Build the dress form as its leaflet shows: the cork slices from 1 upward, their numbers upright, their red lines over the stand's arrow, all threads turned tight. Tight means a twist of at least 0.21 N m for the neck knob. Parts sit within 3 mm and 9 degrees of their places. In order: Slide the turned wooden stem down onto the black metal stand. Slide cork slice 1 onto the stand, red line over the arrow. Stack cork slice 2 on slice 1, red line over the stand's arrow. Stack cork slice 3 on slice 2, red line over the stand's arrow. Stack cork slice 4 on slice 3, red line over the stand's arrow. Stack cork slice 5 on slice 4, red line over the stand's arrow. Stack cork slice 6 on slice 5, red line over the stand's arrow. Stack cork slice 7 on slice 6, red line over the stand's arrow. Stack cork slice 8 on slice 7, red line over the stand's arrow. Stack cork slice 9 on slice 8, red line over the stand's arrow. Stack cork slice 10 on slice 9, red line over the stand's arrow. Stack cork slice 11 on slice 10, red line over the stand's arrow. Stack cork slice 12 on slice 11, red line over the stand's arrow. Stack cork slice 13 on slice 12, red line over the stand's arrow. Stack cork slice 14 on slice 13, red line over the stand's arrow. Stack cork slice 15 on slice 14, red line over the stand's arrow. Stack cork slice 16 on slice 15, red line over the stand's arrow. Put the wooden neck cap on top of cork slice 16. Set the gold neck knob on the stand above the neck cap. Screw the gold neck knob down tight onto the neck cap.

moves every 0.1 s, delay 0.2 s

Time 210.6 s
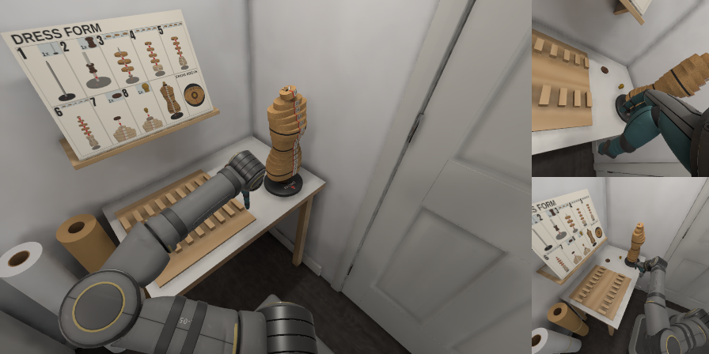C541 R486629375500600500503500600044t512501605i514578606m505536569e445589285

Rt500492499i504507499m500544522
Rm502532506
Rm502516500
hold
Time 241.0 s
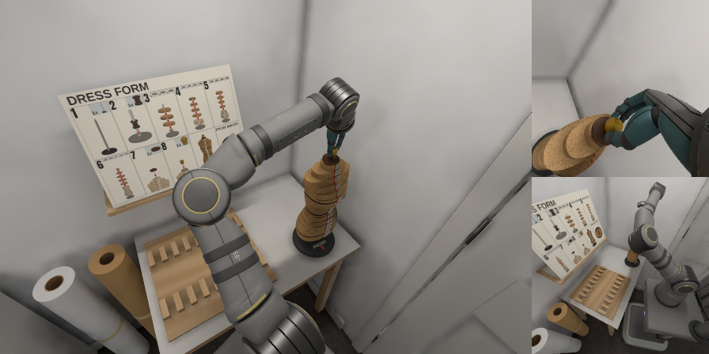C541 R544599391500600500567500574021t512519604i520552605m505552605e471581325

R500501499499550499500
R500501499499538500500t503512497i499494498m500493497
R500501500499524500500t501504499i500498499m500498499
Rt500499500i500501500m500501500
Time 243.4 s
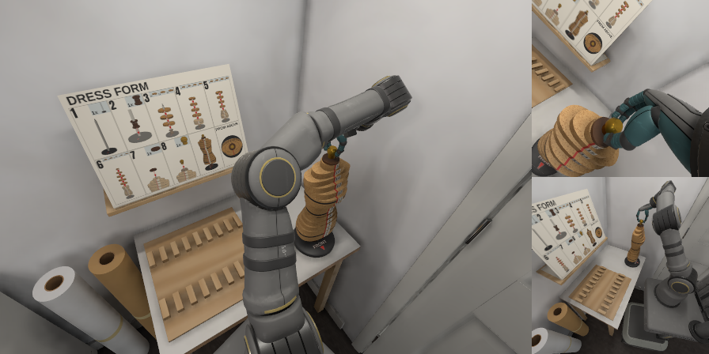C541 R543599391500600500450500586024t513516604i520552606m506553606e499563322

Rt501518496i499493497m499492496
R500500500500502500500i499492497
R500500500500511500500t501517496i498491497m500491496e489501499
R500500501500522500500m500491497
R500500501500538500500
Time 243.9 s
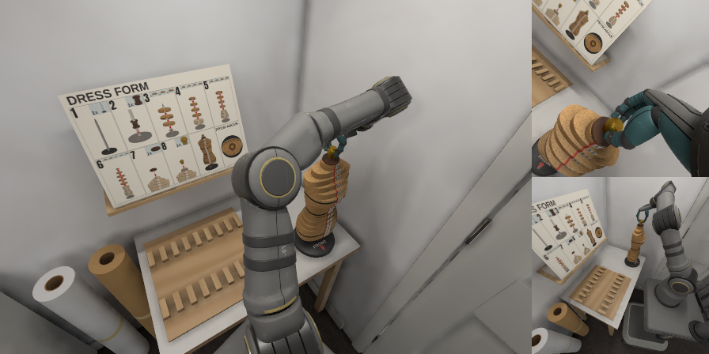C541 R543599391500600500453500588021t513519604i520552605m505552605e497562322

R501500501500550500500e455508493
R501500500500557500500
R501500500500559499500e450532507
R501500500500559499500
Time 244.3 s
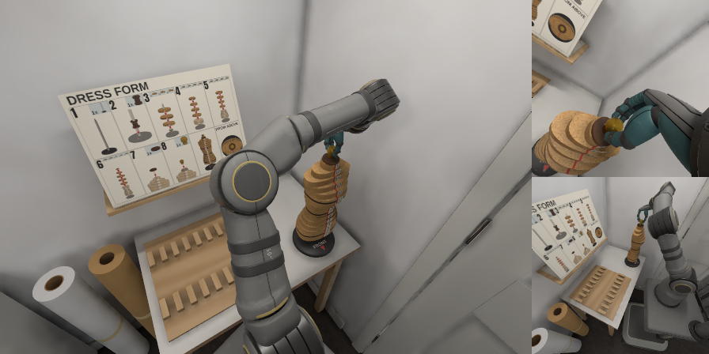C541 R544599391499600500498500600021t513518604i520552605m505552605e483565319

R501500500500560500500e468546519
R500500499500560500500
R500501499500560500500e495544526
R500501499499560500500
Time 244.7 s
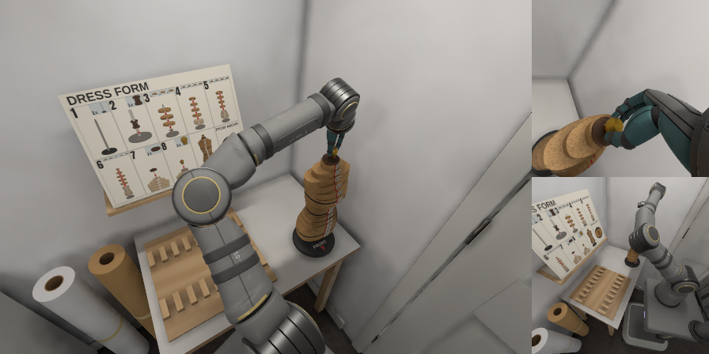C541 R544599391500600501566500575021t512518604i520552605m505552606e471580325

R500501499499558500500
R500501499499549500500e525517522
R499501499500538500500t502513497i499493498m500493497
R499501499500524500500t501504499i500498499m500497499
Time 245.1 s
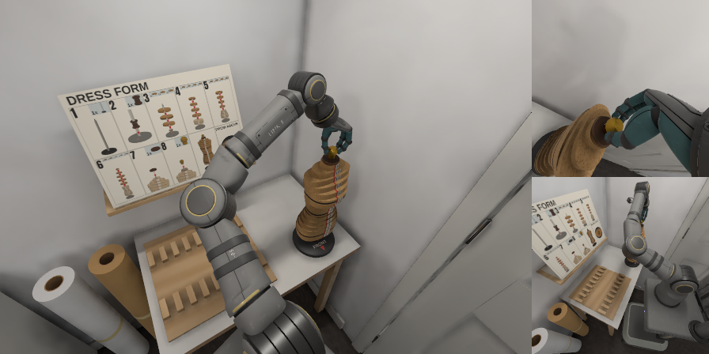C541 R544599391500600500599500511021t512519604i520552605m505552606e475590333

Rt500499500i500501500m500501500
R499500500500495500500t500499500i500501500m500501500
R499500501500480501500t500498500i499502500m500502500e486499492
R499500502500462501500t500498500i499502500m500502500
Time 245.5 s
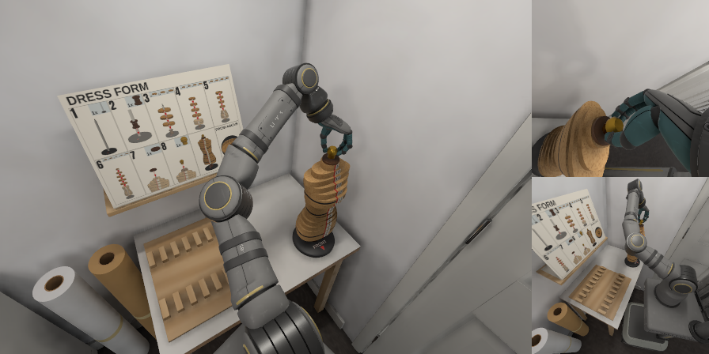C541 R544599390501600500599499483024t512517604i520553605m506554606e479592336

R499500502500449500500t500496500i500503500m500503500e475485479
R499499501500442499500t500498500m500503500
R500499500500440499500t500501500e490465473
R500500501500439500500t500503500i500504500m500504499
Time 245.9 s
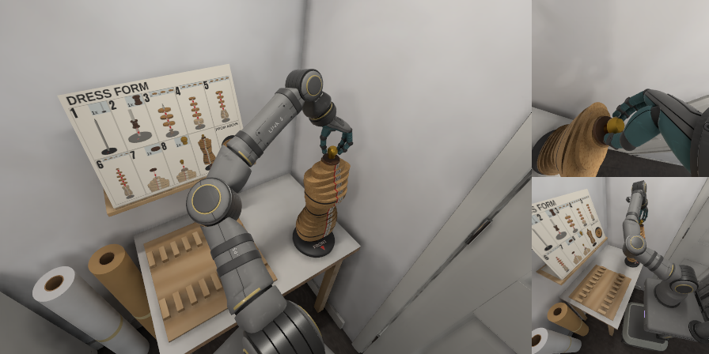C541 R544599391500600500592500540030t512514604i520557605m506558606e471586329

R500500501500439500500m500503499e518454478
R499500501501440500500
R499500500501440500500e541461487
R498499501501439500500t500501500
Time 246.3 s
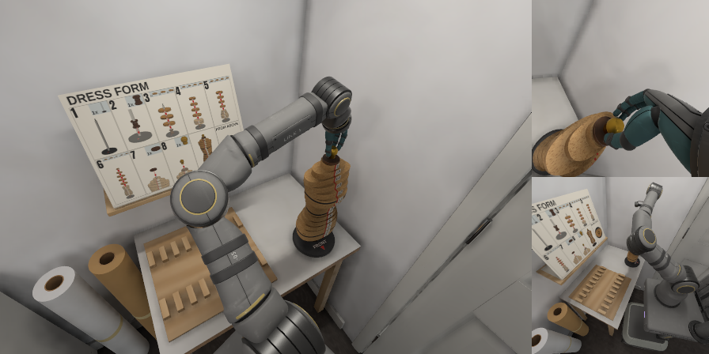C541 R544599391499600500547501588031t512517604i520560605m506561605e476570321

R499498500500441500500i500497500m500498500e553481502
R499498500501450500500i500494500m500495500
R499499500500462500500t500501500
R499499500500477500500i500494500m500495500
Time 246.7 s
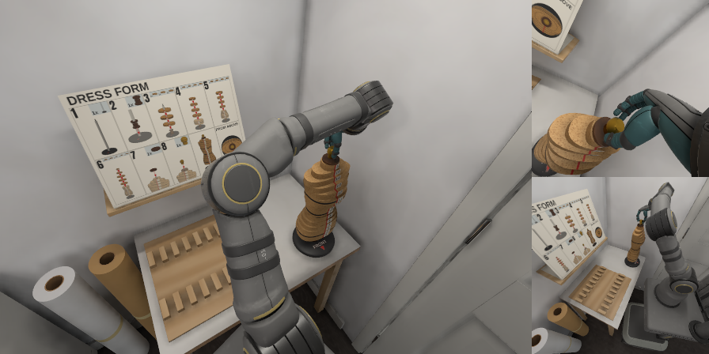C541 R543599391500600500475500597031t513516605i520559606m506560605e493562320

Ri500494500m500495500
Ri500494500m500495500
Ri500499500m500495500
Rt500503500i500497499m500499500
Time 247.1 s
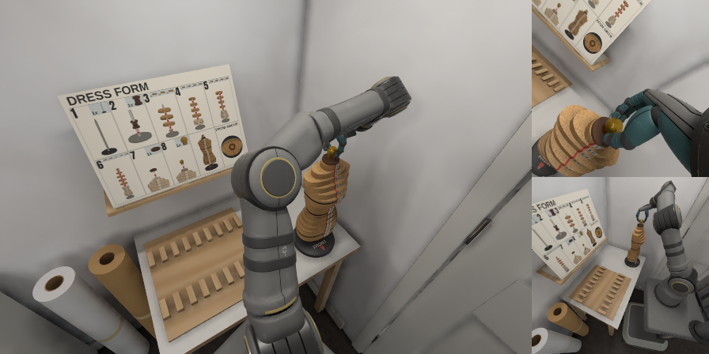C541 R543599391500600500450500586025t513516605i520553606m506554605e499562321

R500500500500502500500t501510498i499495498m500498498
R500500500500511500500t501514497i499492497m499496497
R500500500500522500500m499495498e479499494
R500500501500538500500t501513498i498492498
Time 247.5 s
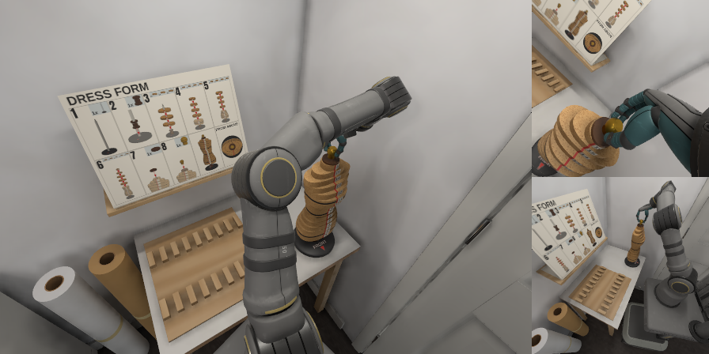C541 R543599391500600500453500588022t513518604i521551606m505553605e498562321

R501500501500550500500m500494499e454509493
R501500500500557500500t502514497i498492498m500494498
R501500500499559499500t502516496i498491497m500493497e450531506
R501500500499559499500t503517496i498489497m500492497
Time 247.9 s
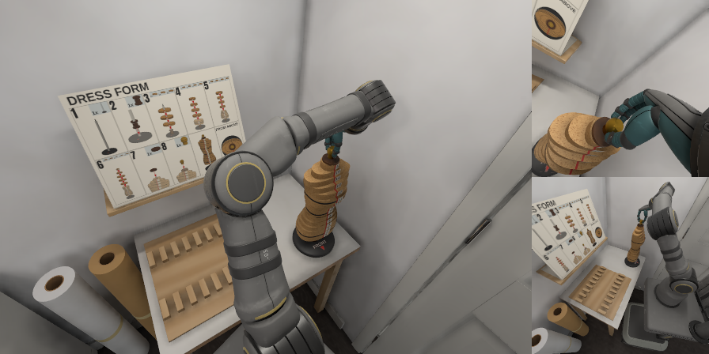C541 R544599391499600500507500600021t512518605i520551606m505552605e484564318

R501500500500560499500i498489496e466547520
R501500499500560499500
R500501499500560500500e493546527
R500501499500560500500
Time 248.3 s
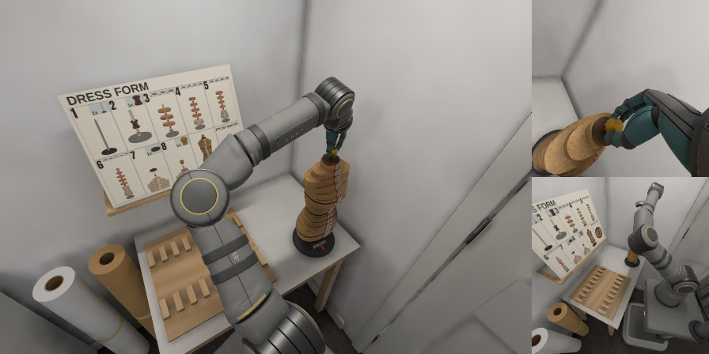C541 R544599391500600500573500568021t512518604i520551606m505553605e471579324

R500501499500558500500
R500501499499549500500e525517522
R499501499499538500500t502513497i498492497m500494497
R499501499499524500500t501504499i499497499m500498499
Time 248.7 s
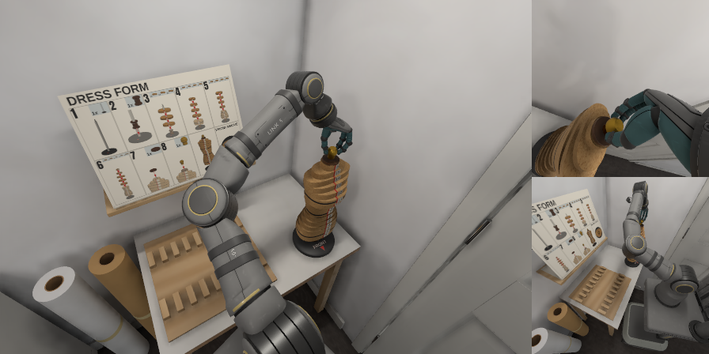C541 R545599391500600501600500504021t512519604i520551606m505553605e475590333

Rt500499500i500501500m500501500
R499500500500495501500t500499500i500501500m500501500
R499500501500480501500t500498500i500501500m500502500e486499492
R499500501500462501500t500498500i500502500m500502500
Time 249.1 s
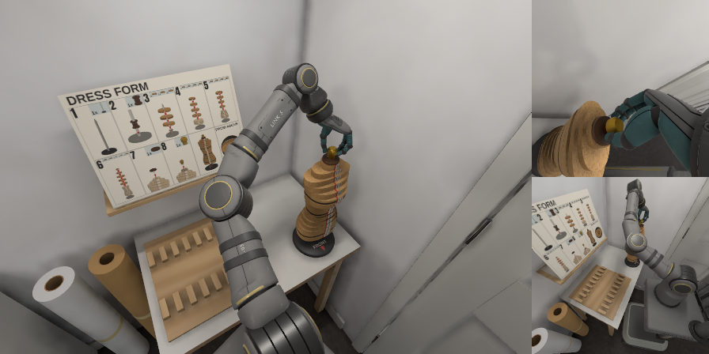C541 R544599390501600500599499485024t512517604i521553606m506554605e479591335

R499499502500449500500t500496500i500506500m500506500e474485478
R499499501500442500500t501498500i499509499m500507500
R500499501501440499500t501501500i499506499m500504500e491464473
R500500501501440500500t501503500i500502500
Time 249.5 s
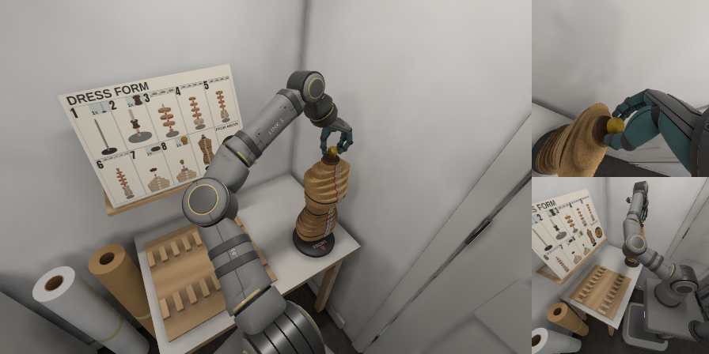C541 R544599391499600500592501540033t512514604i520559606m506560606e471586329

R499500501500440500500m500499500e519454476
R499500500500439500500t500502500i500499500
R499500500500439499500e543461486
R499499500501439500500
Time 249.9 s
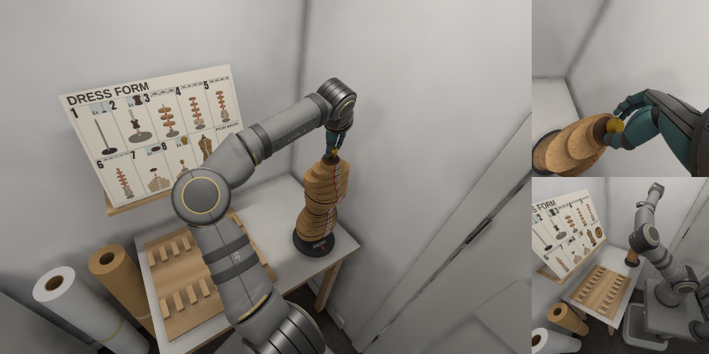C541 R544600391499600499539501592032t513517604i520561606m506561605e476569320

R498499501501441500500i500497500m500497500e552483503
R499498500501450500500i500495500m500494500
R499499500501462500500i500495500
R499499500500478500500t500501500i500495500m500494500
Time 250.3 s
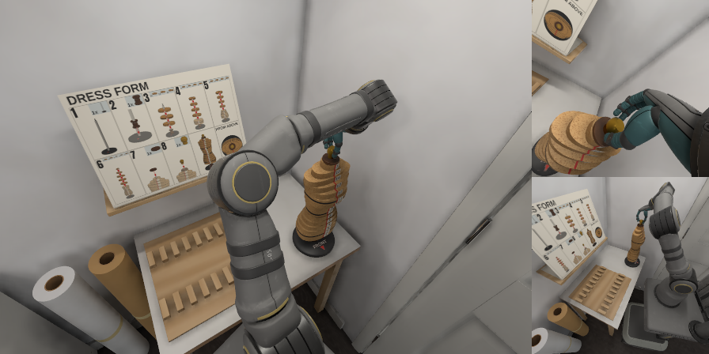C541 R543599391500600500462500593028t513516605i520557605m506557606e494561319

Ri500495500m500494500
Ri500495500m500494500
R500500500i500494500m500500499
Rt500503500i500499500m500498499
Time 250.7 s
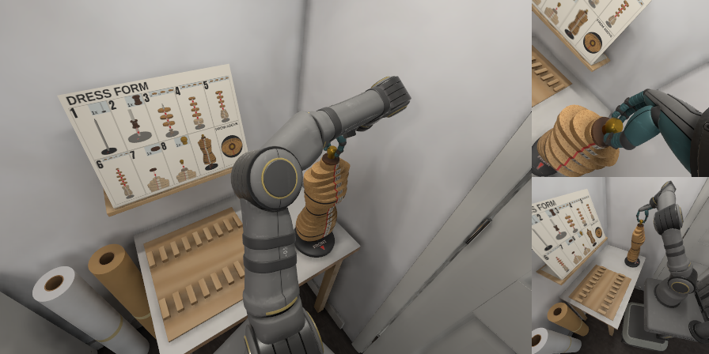C541 R543599391500600500450500587024t513516605i520552606m506552606e499562321

R500500499500501500500t500510499i499497499m499495498
R500500500500510500500t501514497i499495497m499492497
R500500500500522500500i499494498e481498494
R501500501500538500500m500492497
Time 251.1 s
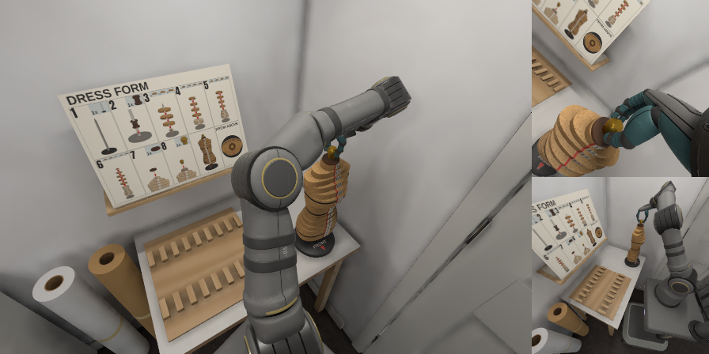C541 R543599391500600500453500588022t513518605i520552606m505552606e498561320

R501500501499550500500e454508493
R501500500500557500500
R501500500500559500500t501513497i498494498e449530507
R501500500500559499500t501515497i498493498m499491497
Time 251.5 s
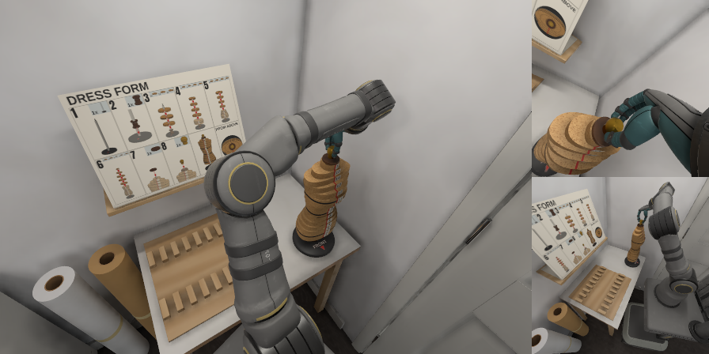C541 R544599391499600500516500599021t513518604i520551606m506552606e484563318

R501500499499560499500t501516496i498492497m499490496
R500500499500560499500t502517496i499491497e479548524
R500500499500560500500
R500500499500560500500e507540529
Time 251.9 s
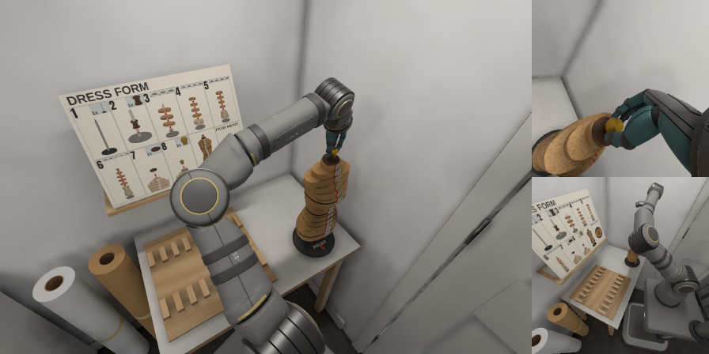C541 R544599391500600500579500561021t513518604i520551605m505552606e471578323

R500500499500558500500
R499501499499549500500
R499501499499538500500t501512498i498494498m500492497
R499500499499524501500t501504499i499498499m500497499
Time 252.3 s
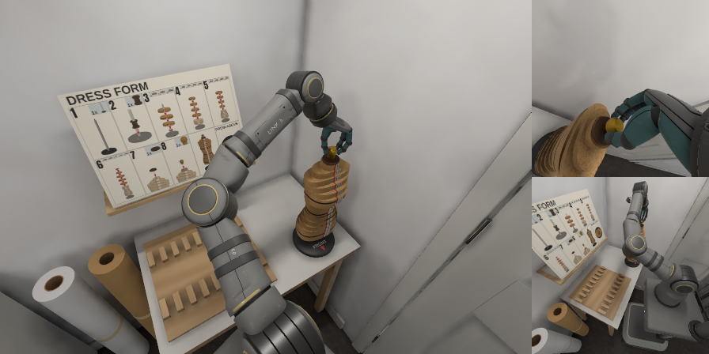C541 R545599391501600500600499498021t512518604i521551605m505552606e475590333

R499500500500512501500t500499500i500501500m500501500
R499500500500495501500t500499500m500501500e498502500
R499500501500479500500t500498500i500501500m500501500
R499500501500462500500t500498500i500502500m500502500
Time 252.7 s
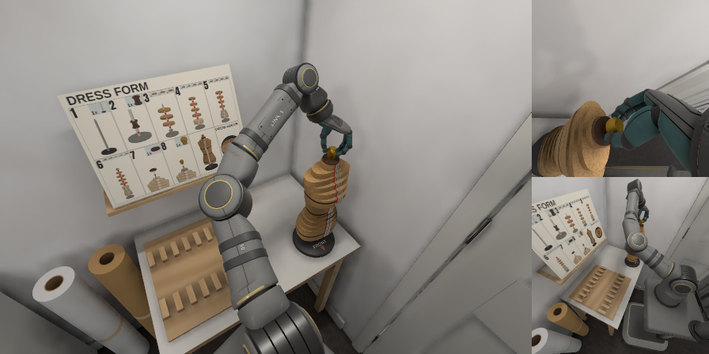C541 R545599390500600500599500484024t512517604i521553606m505554606e479590335

R499500502500449500500t500496500i500506500m500506499e474482476
R499500501500442500500t501498500i500508500m500508499
R499500501500440500500t501501500i500505500m500505499e492463472
R499500501500440500500t500504500
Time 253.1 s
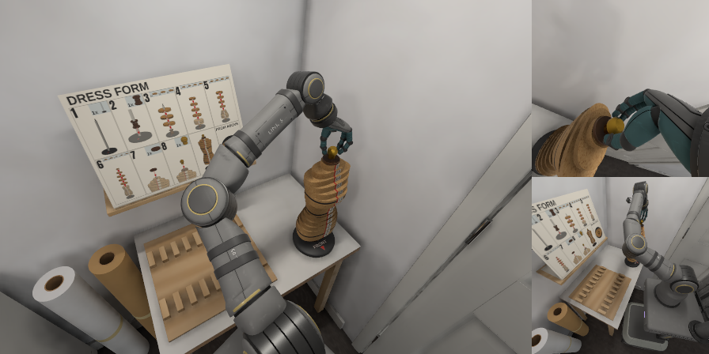C541 R544599391500600500592500540033t512514604i521559606m505560606e471585328

R499500501500440500500m500499500e520453476
R499500501500439500500
R499499500501439500500i499500500e544461486
R499499500501439500500t500501500
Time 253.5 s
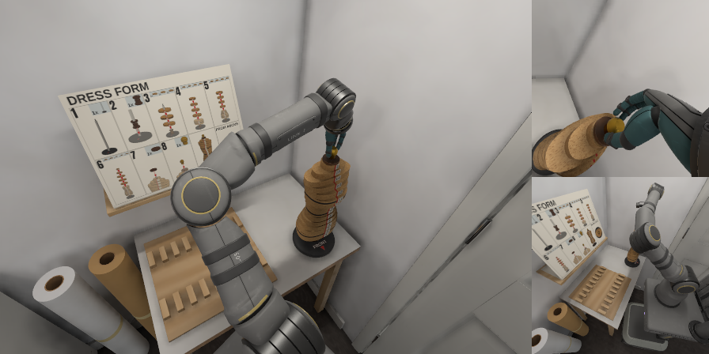C541 R544600391499600499539501592031t513517605i521561606m505561605e476569319

R499498500501441500500t500501500i500496500m500497500
R499498500501450500500i500494500m500495500e546493509
R499498500501462500500t500501500i500494500m500495500
R499500500500478500500i500493500m500495500
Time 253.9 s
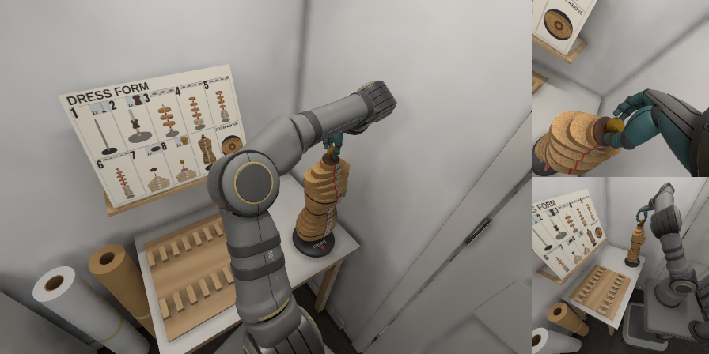C541 R543599391500600500468500595029t513516605i520557606m505558605e494560318

R500500500499490500500i500493500m500495500
R500500500i500493500m500495500
Ri500498499m500494500
Rt500508499i499495498m500498499
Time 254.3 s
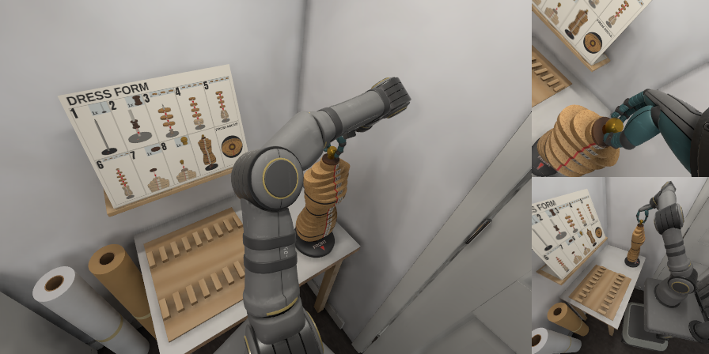C541 R543599391500600500450500587024t513516605i521552607m505553606e499561321

R500500500500502500500t500515497i498493497m500496497
R500500500500510500500t501520495i498490496m500493495
R500500501500522500500t500513497i499492497m500495497
R501500501500538500500e467499489
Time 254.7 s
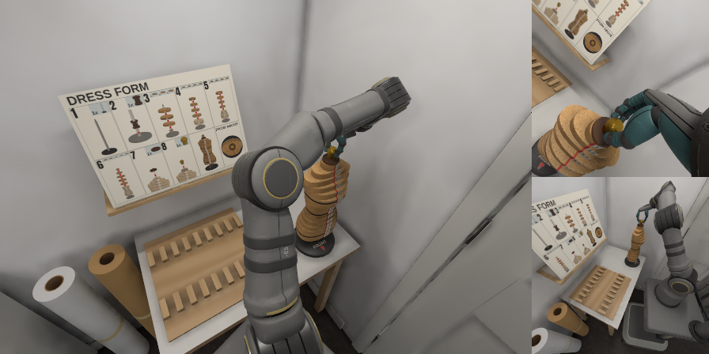C541 R543599391500600500453500588021t513518605i520551606m506552605e498561320

R501500501500550500500t501512497i498493498m499495498
R501500500500557500500t502513497e448518498
R501500500500559500500m499494498
R501500500500560499500t503515497i498491497
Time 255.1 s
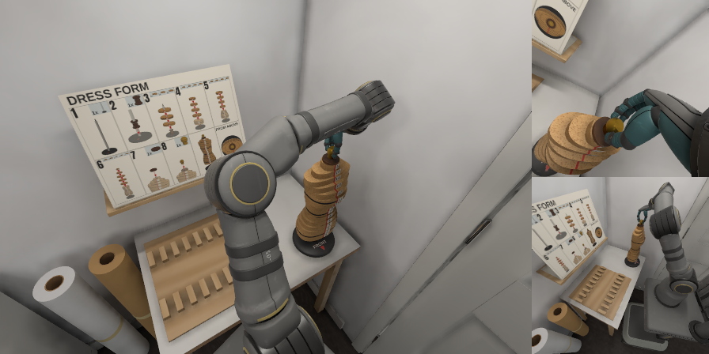C541 R544600392499600500507500600021t512518604i521551606m505553605e485562317

R501500500500560499500t503516496i498490496m500492497e465546520
R501500499500559499500t503517496i498489496
R501500499500559500500e492547529
R500500499500560500500i498490497
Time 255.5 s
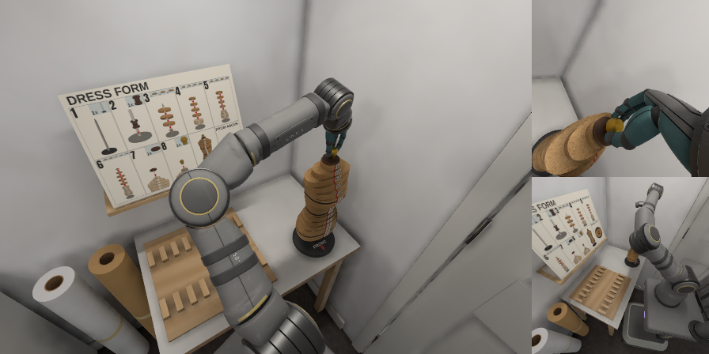C541 R544599391500600500573500568021t512518604i520551606m505553605e471577323

R500500499500559500500
R500500499500550500500e524520524
R500500499500538500500t503512497i498492497m499493497
R499500499499524500500t501504499i499497499m500498499
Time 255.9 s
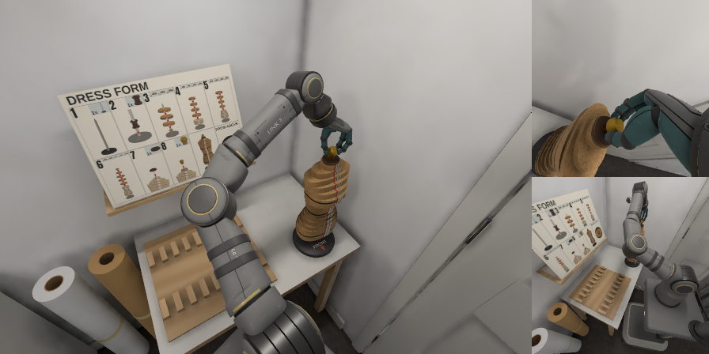C541 R544599391501600501600499503021t512519604i521551606m506553605e475589332

Rt500499500i500501500m500501500
R499500500500495501500t500499500i500501500m500501500
R499500501500479501500t500498500i500502500m500502500
R499500501500461501500t500498500i500502500m500502500e476491483
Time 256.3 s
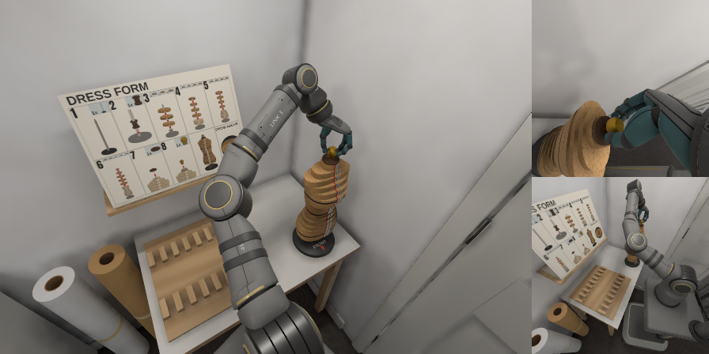C541 R544599390501600500599499484024t512517604i521553606m505555606e479590335

R499500502500449500500t500496500i500504500m500504500
R499499501501442500500t500498500m500504500
R499499501501440500500t500501500e493461471
R499500501500440500500t500503500i500505499m500502500
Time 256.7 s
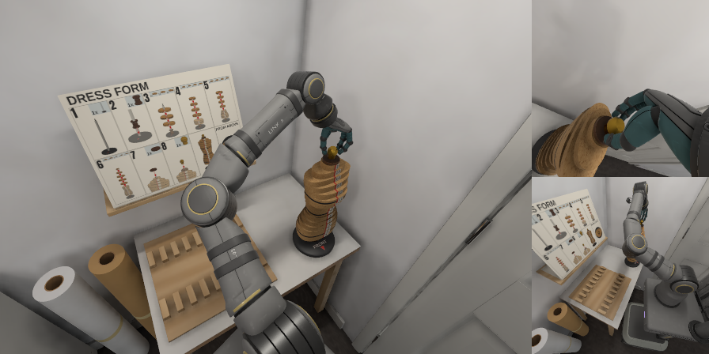C541 R544599391499600500592500540031t512514604i521557606m505558606e471584327

R500500501500440499500i499504499
R499500501500440499500e534454479
R499499500501439500500t500502500i500501500
R499499500501439500500e552472494
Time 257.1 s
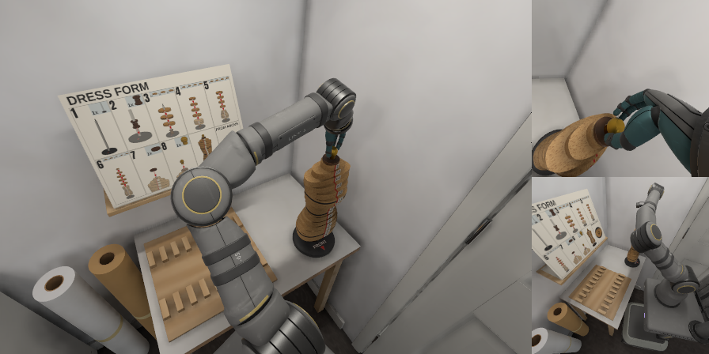C541 R544600391500600500539501592032t512516604i520561605m505560606e477568318

R499498500501441500500t500501500i500498500m500496500
R499498500501450500500i500495500m500494500
R499499500500462500500m500494500
R499500500500477500500t500501500i500495500m500494500
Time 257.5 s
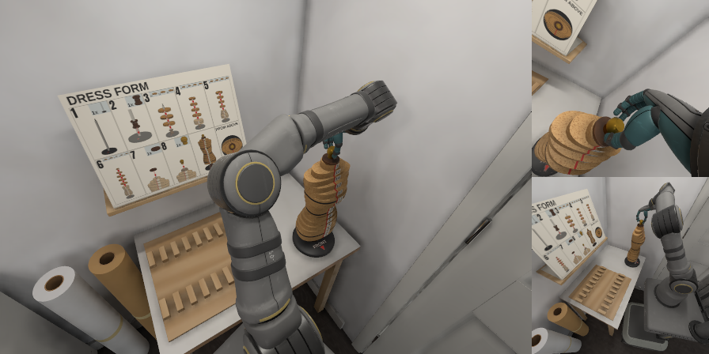C541 R543599392500600500468500595030t513516605i520559605m505557606e495560317

Ri500495500m500494500
Ri500495500m500494500
R500500500i500495500m500499499
Ri500495500
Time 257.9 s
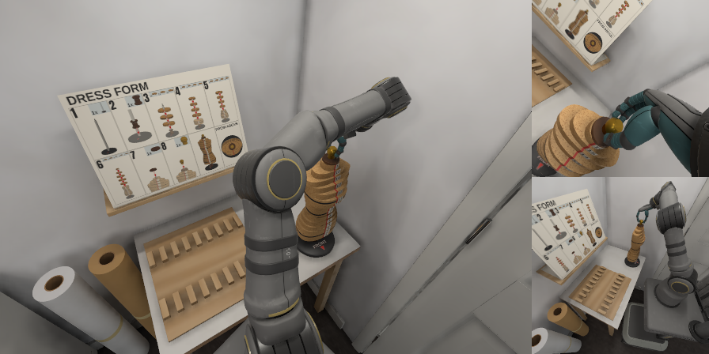C541 R543599391500600501450499586024t513516605i520553605m505552606e500560319

R500500500500502500500t500503500i500499500m500496499
R500500500500511500500t500509499i499497499m500493498e490499498
R500500500499522500500t501514497i498495498m499491497
R501501500499538500500
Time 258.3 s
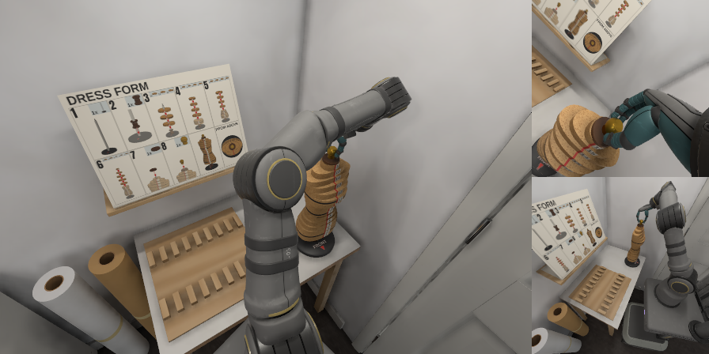C541 R543599391500600501453499588023t513516605i521552606m506552606e499560319

R501501500500550500500t501513497i499494498e456505490
R501500500500557500500
R501500500500559499500t501514497i499493497m500490496e447530507
R501500500500560499500t501516496i499492497
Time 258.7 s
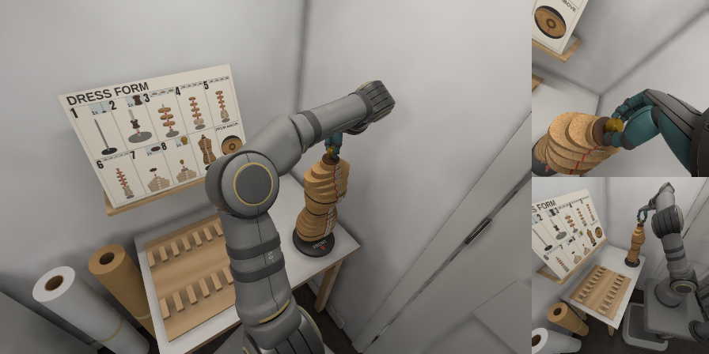C541 R544599392499600500507500600021t513518604i520551605m505551606e485562316

R500500499500560499500t501517496m500489495
R500500499500560500500e476549527
R500500499500560500500
R500500499499560500500t502516496
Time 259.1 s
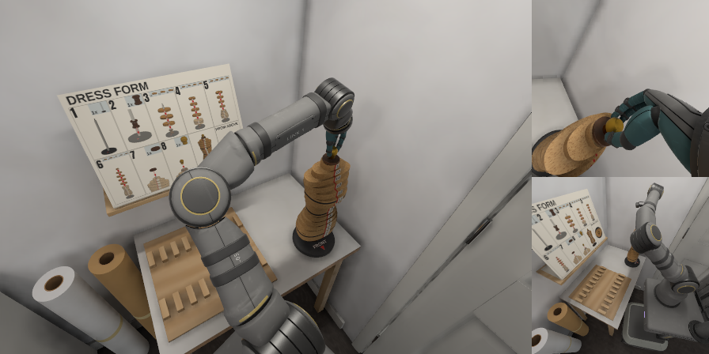C541 R544599391499600501573500568021t512518604i521551605m505552606e471576322

R499500499499558500500e518532530
R499500499499550500500
R499501499499539499500t502512497i498494498m499491496
R499500500499524500500t501504499i499498499m500497499
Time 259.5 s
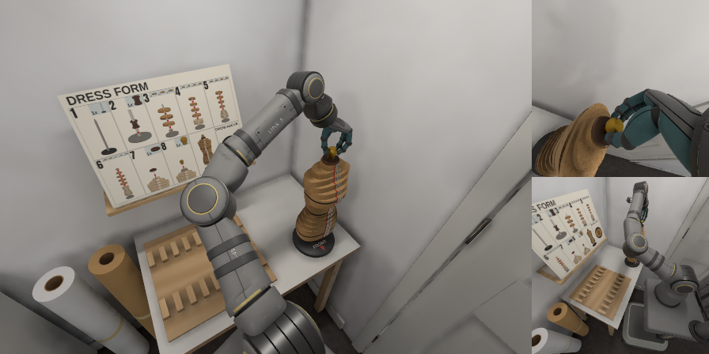C541 R544600391500600501600500504021t512518604i521551605m505552606e474589332

Rt500499500i500501500m500501500
R498500500500495501500t500499500
R499501501500480501500t500498500i500502500m500501500
R499500501500462500500t500498500i500502500m500502500e476492483
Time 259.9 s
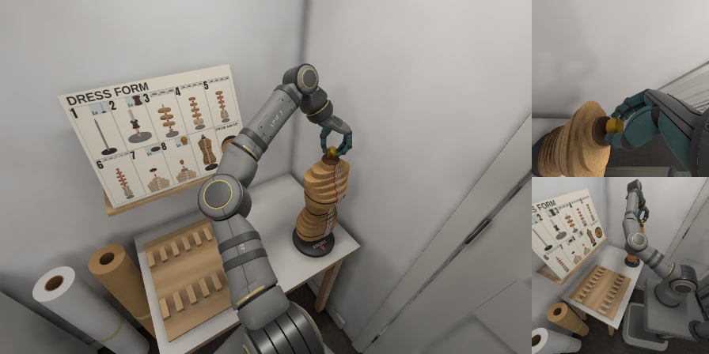C541 R545600391501600500599500485024t512517604i521553605m505554607e478590335

R499500502499449500500t500496500i500506500m500505499
R499500501500442500500t501499500i500507500m500508498
R499500501500440500500t501502500m500505499e494461470
R499500501500440500500t501504500i499502500
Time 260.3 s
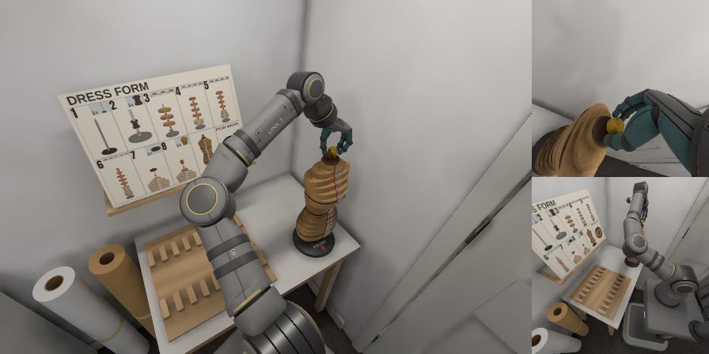C541 R544600391500600500592500540032t512514604i521558605m505559606e471583327

R499500501500440499500e522454474
R499500501500440500500m500499500
R499500500501439500500e546461485
R499499501501439500500
